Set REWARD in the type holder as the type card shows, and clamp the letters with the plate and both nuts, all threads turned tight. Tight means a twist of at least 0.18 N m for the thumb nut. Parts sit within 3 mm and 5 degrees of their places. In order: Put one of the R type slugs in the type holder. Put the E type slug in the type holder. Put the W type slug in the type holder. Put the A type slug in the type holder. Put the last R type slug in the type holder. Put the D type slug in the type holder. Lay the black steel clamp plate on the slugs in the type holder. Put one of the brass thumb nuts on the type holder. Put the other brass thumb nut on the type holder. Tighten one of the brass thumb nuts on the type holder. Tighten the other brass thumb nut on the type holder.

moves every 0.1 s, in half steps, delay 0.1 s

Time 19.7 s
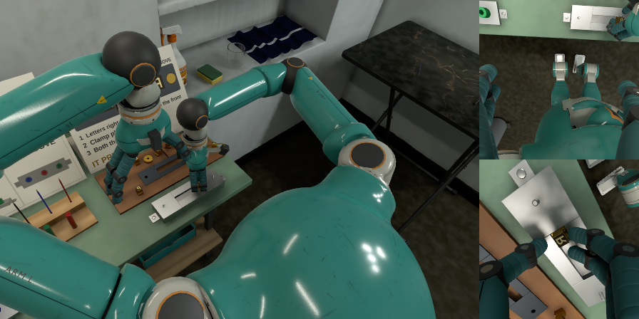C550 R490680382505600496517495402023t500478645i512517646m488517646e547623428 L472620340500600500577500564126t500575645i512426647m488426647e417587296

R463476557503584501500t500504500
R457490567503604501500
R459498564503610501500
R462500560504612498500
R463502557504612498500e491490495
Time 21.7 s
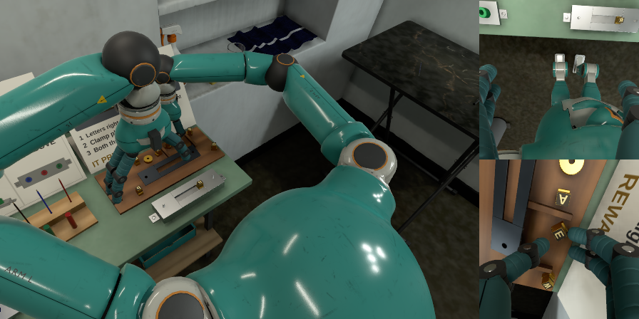C550 R465680420500600500413500549019t500481646i512517646m488518646e540620425 L472620340500600500577500564126t500575645i512426647m488426647e417587296

R501520502500502500500
R500512500
R500506500
R500504500
hold
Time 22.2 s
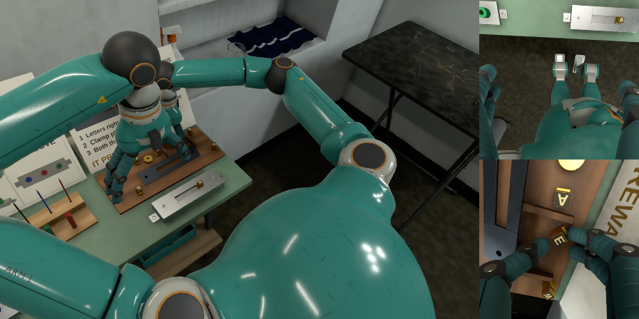C550 R465684420500600500414500551019t500481646i512517646m488518646e540622425 L472620340500600500577500564126t500575645i512426647m488426647e417587296

hold
hold
Rt500505500i500496500m500496500
hold
Rt500505500i500496500m500496500
Rt500505500i500496500m500495500
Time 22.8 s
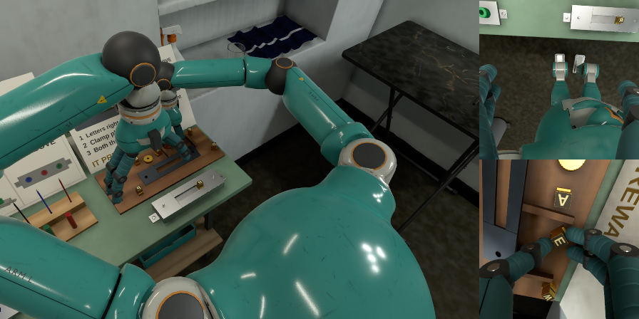C550 R466685420500600500414500551013t500485646i512515646m488515646e540622425 L472620340500600500577500564126t500575645i512426647m488426647e417587296

Rt500505500i500496500
Rt500505500i500498500m500495500
Rt500500499i500501500m500495500
Rt500499499m500495500
Rm500495500
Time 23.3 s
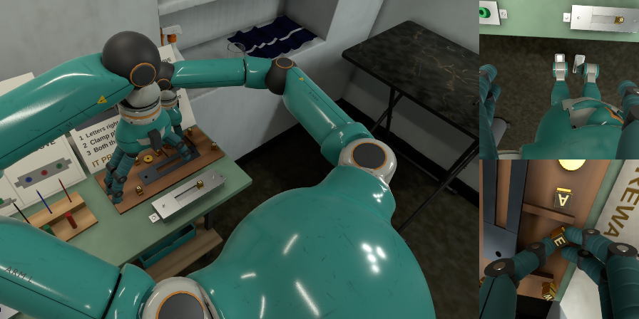C550 R466685420500600500414500551006t500488646i512514647m488509647e540622425 L472620340500600500577500564126t500575645i512426647m488426647e417587296

Rt500503499i500497499m500500499
Rt500506499i500495499m500499499
hold
R500488500500496500500
R499466498500490500500i500495498
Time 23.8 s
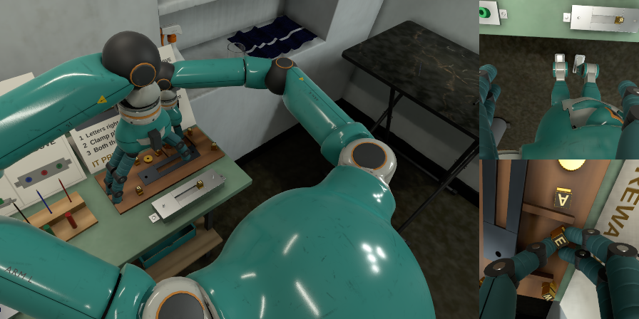C550 R466684420500600500414500550003t500490645i512514647m488506646e540622425 L472620340500600500577500564126t500575645i512426647m488426647e417587296

R507450486499470503500i500494498m500499500
R517446465498438505500
R525458450497416508500e533480513
R530476442497404508500e533488513
R531490439496402506500e525498510
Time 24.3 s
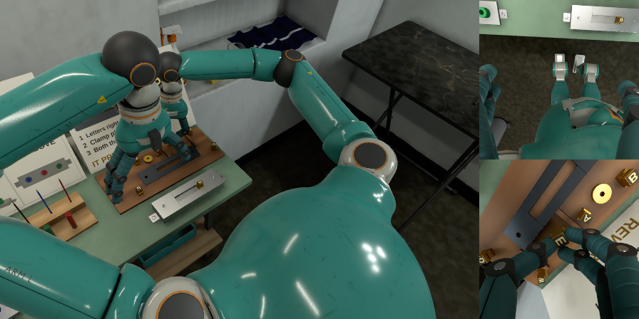C550 R469673412496600498400496503002t500490646i512514647m488505646e544617427 L472620340500600500577500564126t500575645i512426647m488426647e417587296

R529500440494400505500
R526500443491400504500
R528502442491400504500
R527498441492400502500e495508498
R529500440491400500500e487506495
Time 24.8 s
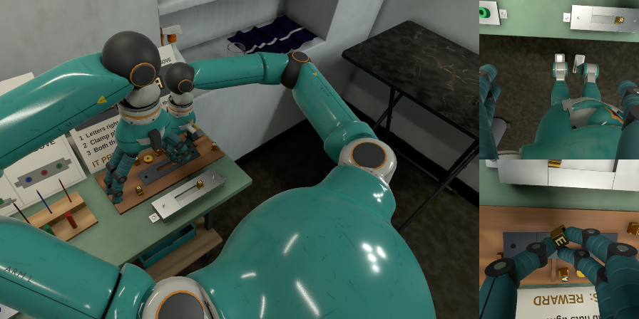C550 R477673396497599488438489422002t500490646i512514647m488505646e548620429 L472620340500600500577500564126t500575645i512426647m488426647e417587296

R527502436491402500500e481508493
R530508433492406497500
R525514441494420496500
R517530461495446498500
R508530480497472499500
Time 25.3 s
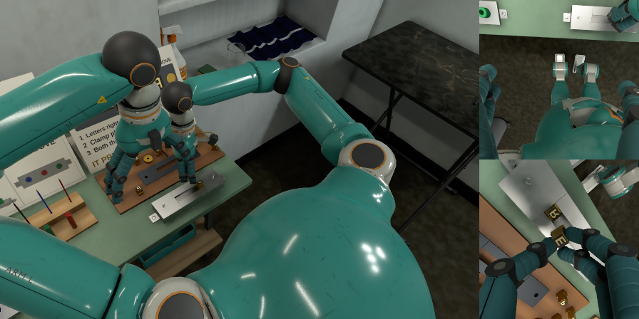C550 R485675379511598485515484402002t500490646i512514647m488505646e543623426 L472620340500600500577500564126t500575645i512426647m488426647e417587296

R504516494499488498500
hold
hold
R500500500500502500500
R502502504498506496500
R503504507496510495500
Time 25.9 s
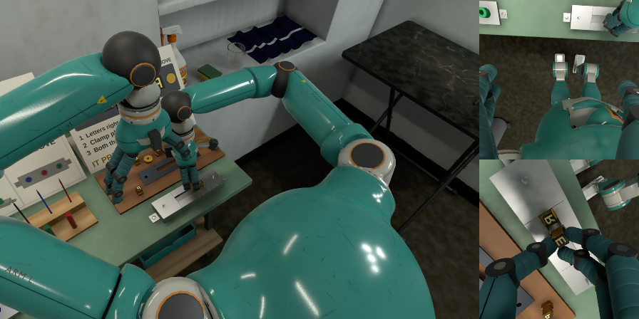C550 R485678378513598486523483404002t500490646i512514647m488505646e541625426 L472620340500600500577500564126t500575645i512426647m488426647e417587296

R504506509495512494500
R503506505
R501506502
R500506500
R500504500
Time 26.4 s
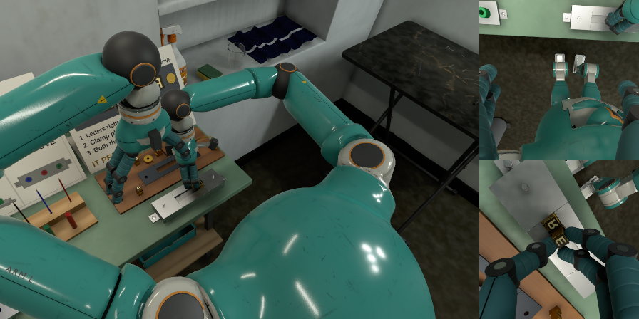C550 R486680379516597482515479403002t500490646i512514647m488505646e542627426 L472620340500600500577500564126t500575645i512426647m488426647e417587296

R500502500
R498502501503500501500
R500500500506500504500
R502498499511500508500
R503500496515500513500
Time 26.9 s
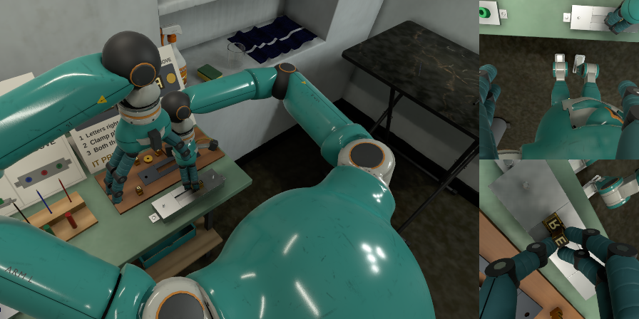C550 R486680379514598484516482403002t500490646i512514647m488505646e542627426 L472620340500600500577500564126t500575645i512426647m488426647e417587296

R505502496516500515500
R505502496515500513500
R505502497511500510500e505488502
R504504500507500505500
R505506502
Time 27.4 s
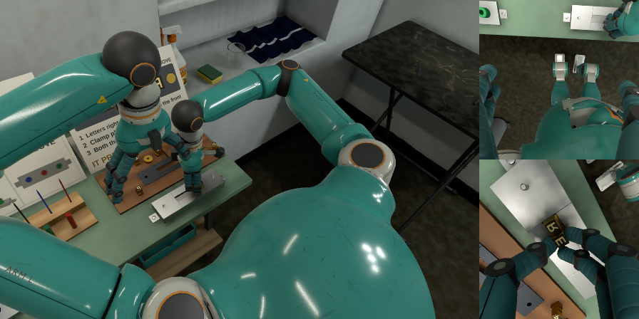C550 R487681379503600497517496402002t500490646i512514647m488505646e544624427 L472620340500600500577500564126t500575645i512426647m488426647e417587296

hold
R501502502
hold
hold
R500502500i500495498
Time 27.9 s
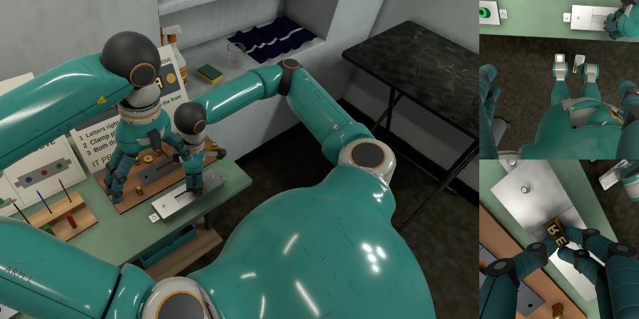C550 R487682379502600498517497402002t500490645i512514647m488505646e544624427 L472620340500600500577500564126t500575645i512426647m488426647e417587296

Rt500501500i500498500
Rt500499500i500501500m500501500
Rt500497500i500502500m500503500
Rt500496500i500503499m500504500
Rt500495500i500504499m500505500
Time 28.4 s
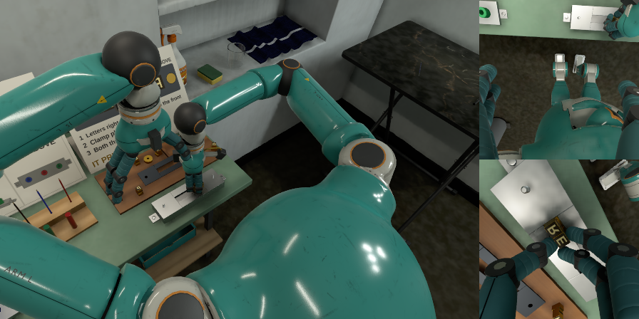C550 R487682379502600498517497402004t500490645i512516648m488506646e544624427 L472620340500600500577500564126t500575645i512426647m488426647e417587296

Rt500491500i500506499m500509500
Rt500490501i500502500m500509501
Rt500491501i500499500
hold
R501498502t500495501
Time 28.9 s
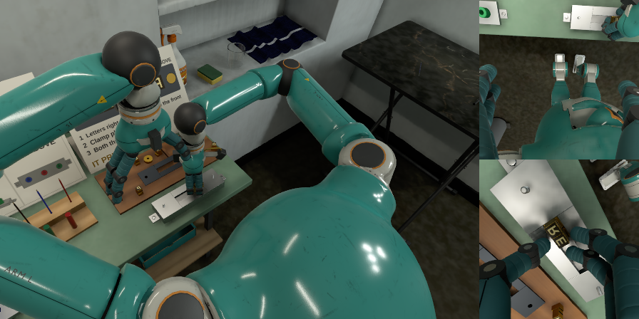C550 R487682379503600498517497402019t500481645i512520647m488516646e544624427 L472620340500600500577500564126t500575645i512426647m488426647e417587296

R501478502500504500500
R498458510500512500500t500499500
R495460540500540500500t500503500
R491476573500570500500t500504500
R490492587500588500500e540484514
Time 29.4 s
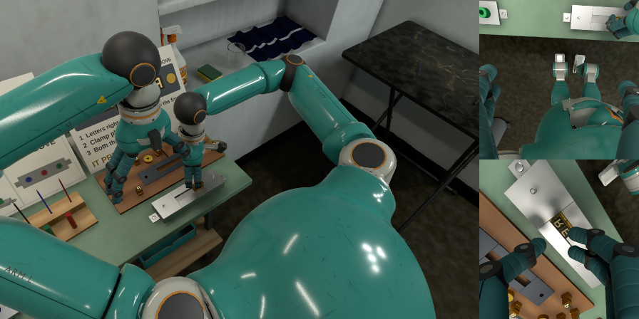C550 R487675383502600498503498400023t500478646i512518647m488517646e546621428 L472620340500600500577500564126t500575645i512426647m488426647e417587296

R490498587503594501500e537490513
R490500580503598501500e528492509
R492500577502598499500
R491500575502598499500
R492504577502600499500
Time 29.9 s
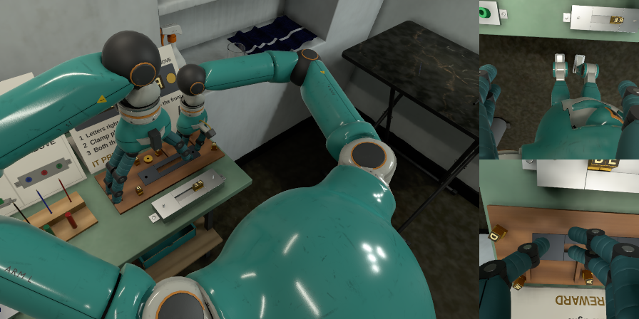C550 R484674405500600498426498433019t500481646i512518647m488517646e555618431 L472620340500600500577500564126t500575645i512426647m488426647e417587296

R490500578502600499500
R490500580502598499500
R489504583502594499500e497494499
R490510582501584497500
R493520561502562499500
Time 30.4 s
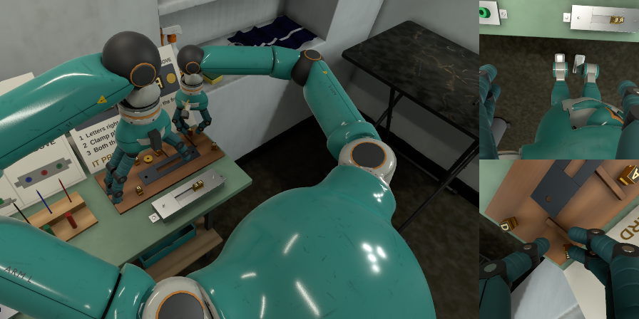C550 R482675427499600499402499518019t500481646i512518647m488517646e557619431 L472620340500600500577500564126t500575645i512426647m488426647e417587296

R495530536502538499500
R499522516
R500508504500504500500
hold
R500500500
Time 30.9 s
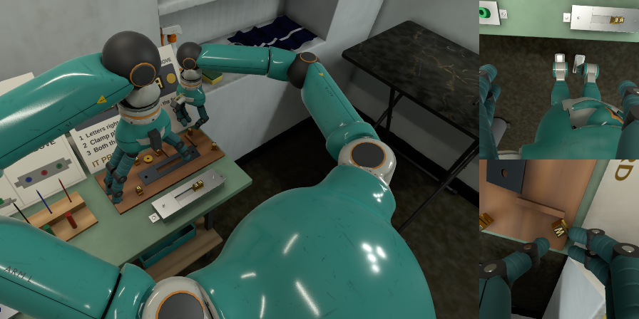C550 R481679436500600500413500549019t500481646i512518647m488517646e555621431 L472620340500600500577500564126t500575645i512426647m488426647e417587296

R500502500
R499510498
R498520496
R498522496
R499518498
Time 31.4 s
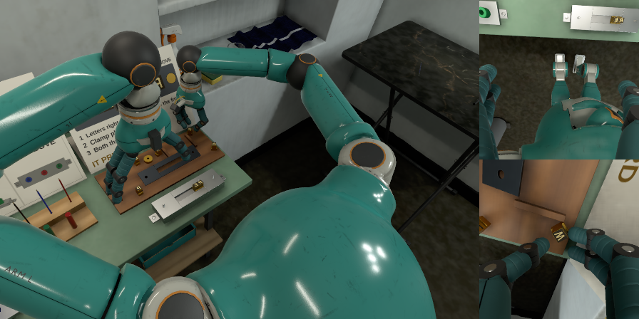C550 R481682436500600500413500549019t500481646i512518647m488517646e555622431 L472620340500600500577500564126t500575645i512426647m488426647e417587296

R500512500
R500508500
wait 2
R500500500
hold
Rt500505500i500496500m500496500
Rt500506500i500495500m500495500
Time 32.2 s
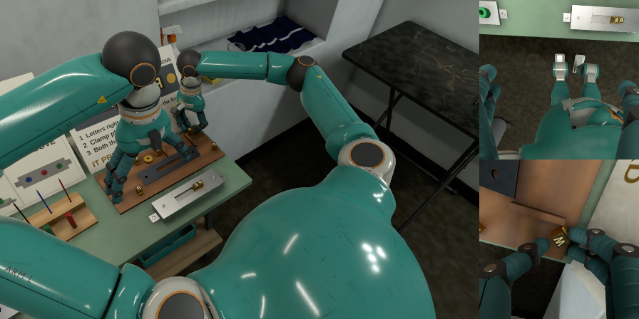C550 R480684436500600500413500549019t500481646i512518647m488517646e555623431 L472620340500600500577500564126t500575645i512426647m488426647e417587296

Rt500506500i500495500
Rt500506500i500495500m500495500
Rt500506500i500495500m500495500
Rt500501500i500499500m500495500
Ri500500499m500495500
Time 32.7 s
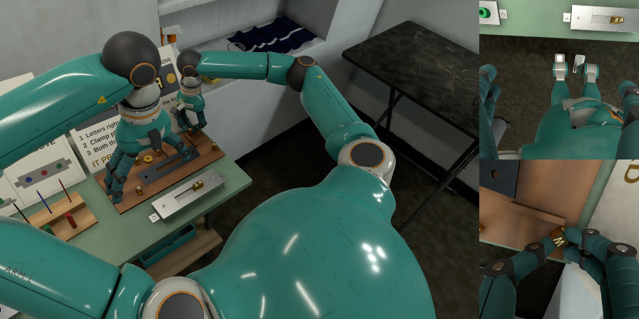C550 R480684436500600500413500549007t500488646i512513647m488511647e555623431 L472620340500600500577500564126t500575645i512426647m488426647e417587296

Rm500495500
Rt500506498i500495498m500499499
Rt500508497i500494498m500499498
R500496500501498502500i500494499m500500499
R499476498501492502500t500505498
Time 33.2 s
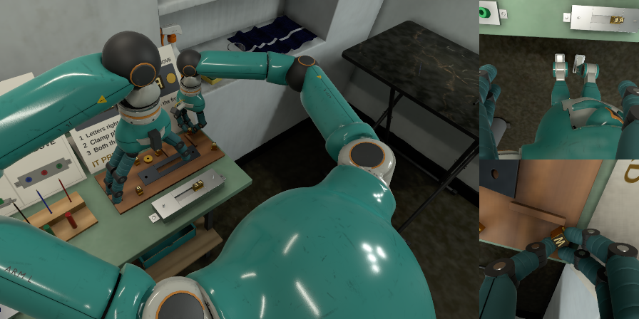C550 R480684436500600500413500549003t500490646i512513647m488506646e555623431 L472620340500600500577500564126t500575645i512426647m488426647e417587296

R500452491501482502500i500493498
R501444464499456503500
R503450437498428505500e514474502
R503470419499410507500e510484502
R505490413496404506500e503498501
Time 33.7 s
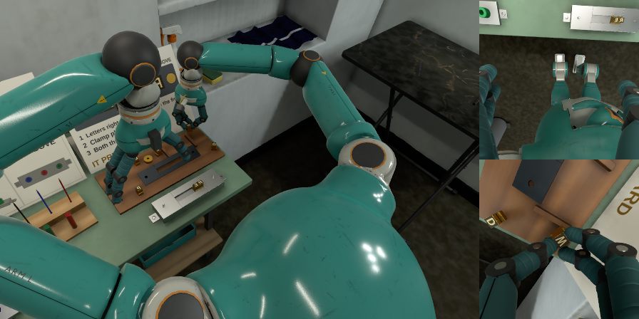C550 R481674428497600499402497518002t500491645i512514648m488506646e557619431 L472620340500600500577500564126t500575645i512426647m488426647e417587296

R505498413494402505500e500504500
R502498417492400506500
R502500417491400504500
R502502417492400502500
R502500415492400502500
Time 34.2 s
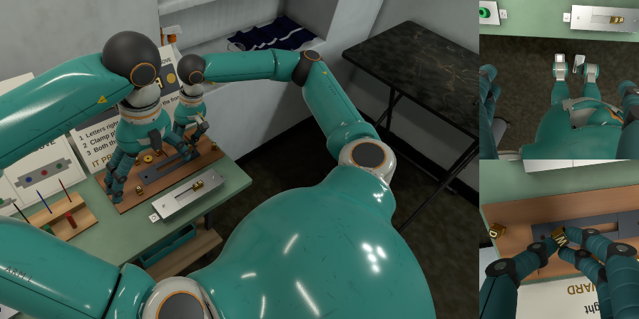C550 R482673405496599491426491433002t500491645i512514648m488506646e556620431 L472620340500600500577500564126t500575645i512426647m488426647e417587296

R503500412491400500500e456510486
R503504408490404498500e446506479
R502510411492414497500
R501522433495436498500
R501534460497460499500
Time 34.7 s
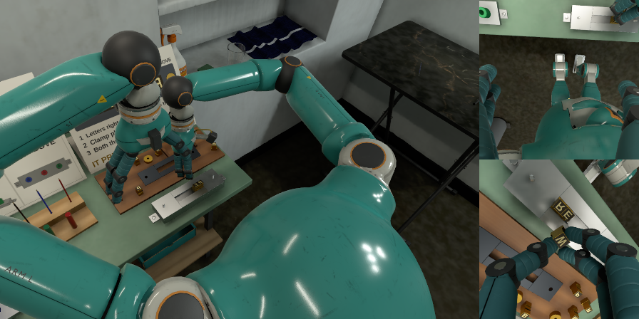C550 R483674381509598485505485401002t500491645i512514648m488506646e543623426 L472620340500600500577500564126t500575645i512426647m488426647e417587296

R500524482497482499500
hold
R500500500
hold
hold
R500502504497504493500
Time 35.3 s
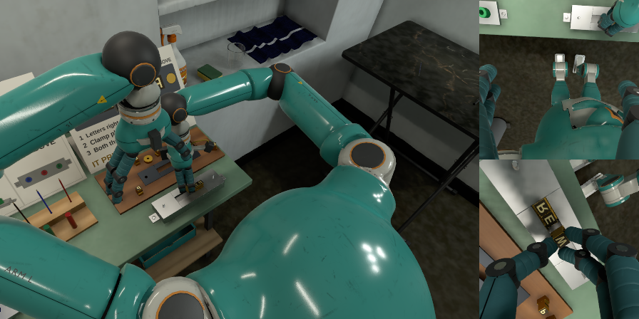C550 R483678376512598485523483404002t500491645i512514648m488506646e539626424 L472620340500600500577500564126t500575645i512426647m488426647e417587296

R502506508491508486500
R502508510490508483500
R502506508491506486500t500503499i500492497
R502506504
R501506502
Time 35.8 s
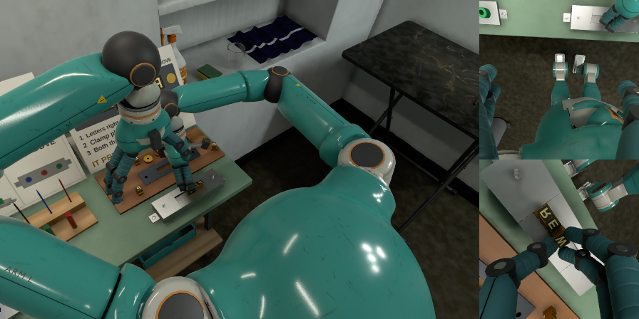C550 R483680377522595478515474405002t500490646i512514647m488506646e538628423 L472620340500600500577500564126t500575645i512426647m488426647e417587296

R500506500
hold
R498502501503500501500
R498500501505500502500
R500498500508500507500
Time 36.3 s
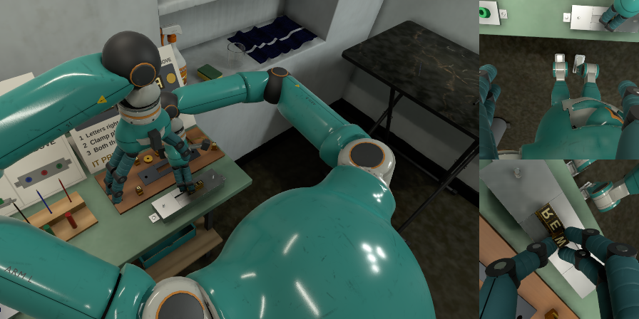C550 R483681378521595479515475404003t500490646i512514647m488506646e538629423 L472620340500600500577500564126t500575645i512426647m488426647e417587296

R503498496512500512500
R505500496516500515500
R505502496516500515500
R505502497514500511500
R504504500508500507500
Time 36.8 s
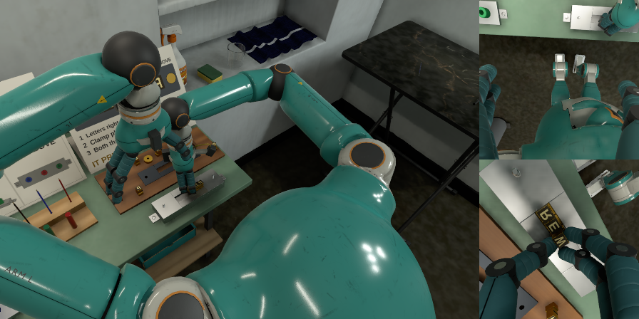C550 R484681377511599491517489402003t500490646i512513647m488506646e539627424 L472620340500600500577500564126t500575645i512426647m488426647e417587296

R505506502504500503500
hold
R503504501
R501500502
hold
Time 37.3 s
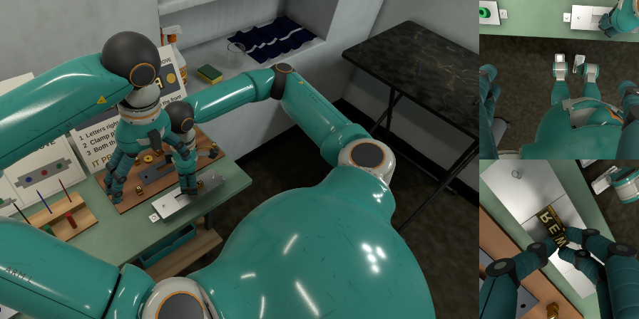C550 R484681377508599494517492402002t500490646i512514647m488506646e540626425 L471620340500600500577500564126t500575645i512426647m488426647e417587296

hold
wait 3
Rt500502500i500496499
Rt500499500i500499500
Rt500498500i500502500m500502500
Rt500497500i500503500m500503500
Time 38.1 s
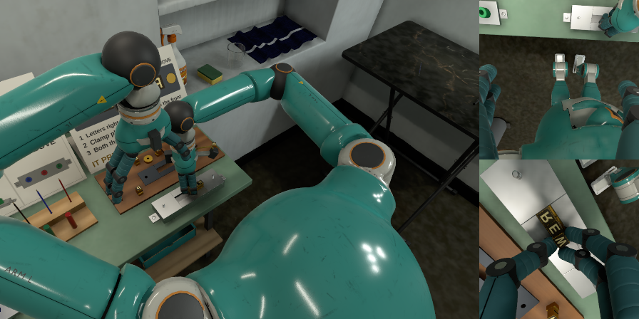C550 R484681377509599494517492402003t500490646i512514648m488506646e540626425 L472620340500600500577500564126t500575645i512426647m488426647e417587296

Rt500496500i500504499m500505500
Rt500492500i500506499m500509500
Rt500491500i500504499m500508501
Rt500492500i500500499m500507501
Rt500494500i500498500
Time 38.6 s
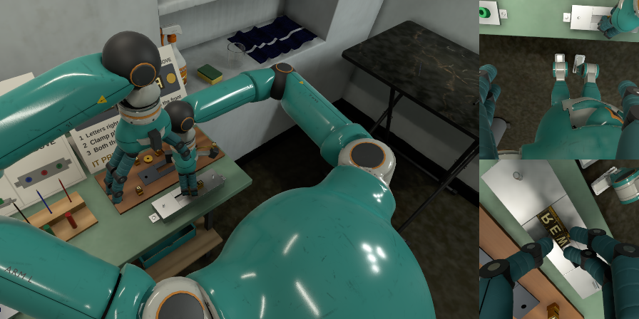C550 R485681377509599494517492402016t500484645i512520647m488513646e540626425 L472620340500600500577500564126t500575645i512426647m488426647e417587296

hold
R500490500500504500500
R497468504500514500500i500499500
R489460514499540498500t500501500
R477472531499576498500t500503500
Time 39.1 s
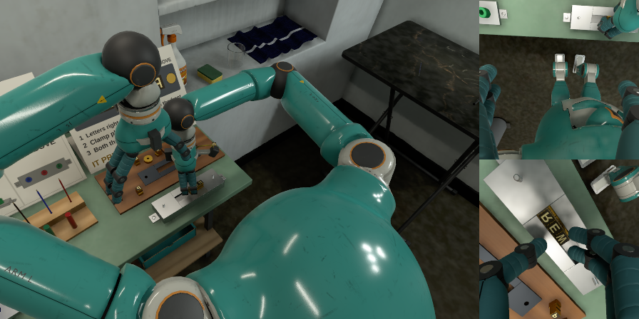C550 R484678378508599493513492401022t500478645i512518647m488517646e540625425 L472620340500600500577500564126t500575645i512426647m488426647e417587296

R469488541499600498500
R469496541499610498500e514492507
R472498538497612499500e517490507
R473500535497612499500e517492507
R474502534498612501500
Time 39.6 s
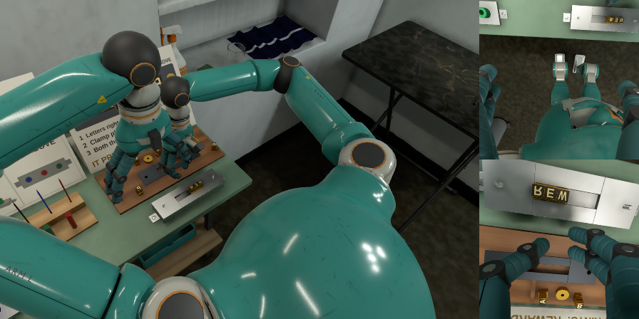C550 R477674387501599487432491427019t500481645i512518647m488517646e544622427 L472620340500600500577500564126t500575645i512426647m488426647e417587296

R475500532498612501500
R474500530498614501500
R474500530498614501500e503490501
R475500532500614500500e497488499
R473500533501614502500e491488495
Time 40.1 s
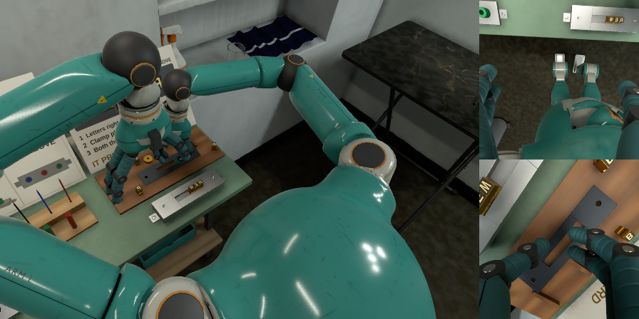C550 R470675396488599492403490523019t500481645i512518647m488517646e546621428 L472620340500600500577500564126t500575645i512426647m488426647e417587296

R473500531501614502500e486492493
R471500532501612502500e477490489
R470504534501612502500e468494484
R466504536502610504500e462498480
R471514532503594501500e464502480
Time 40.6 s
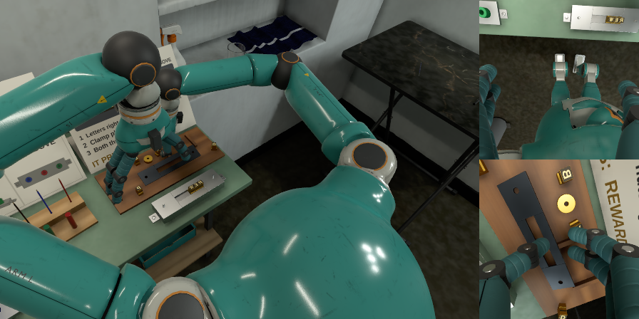C550 R462675405486599507472489595019t500481645i512518647m488517646e541618425 L472620340500600500577500564126t500575645i512426647m488426647e417587296

R481526525503568501500
R487522515501540502500
R496516506500516500500
hold
hold
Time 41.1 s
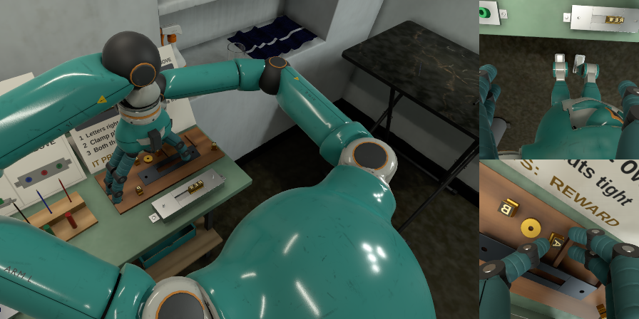C550 R457679411491598515525488596019t500481645i512518647m488517646e535620422 L472620340500600500577500564126t500575645i512426647m488426647e417587296

hold
R499500498496500495500
R497502499491498491500
R497510499
R500516500
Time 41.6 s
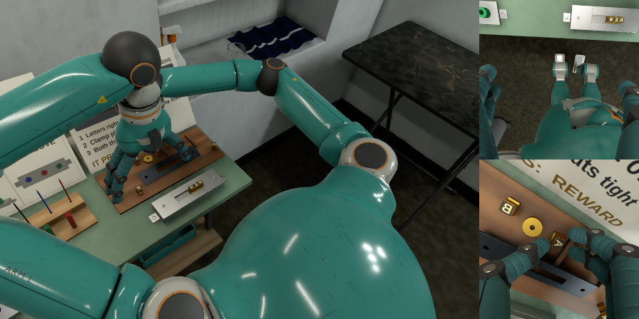C550 R457680411495599511524490597019t500481645i512518647m488517646e533621421 L472620340500600500577500564126t500575645i512426647m488426647e417587296

R500518500
R500518500
R500514500499500498500
R500508500
hold
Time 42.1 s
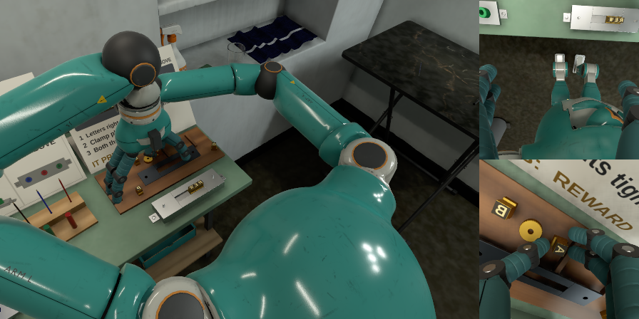C550 R457684411495599511524491597019t500481645i512518647m488517646e533623421 L472620340500600500577500564126t500575645i512426647m488426647e417587296

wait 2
Rt500504500i500495500m500496500
hold
Ri500495500m500496500
Rt500504500i500495500m500495500
Rt500504500i500495500m500495500
